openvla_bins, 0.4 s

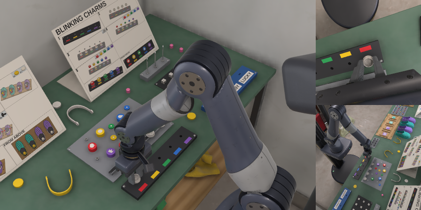R -69 220 1223, 2 71 71, -62 56 -55, 26. Base. Camera 1874, 0 -70 -71

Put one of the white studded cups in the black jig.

128 136 137 128 127 129 94 128 128 128
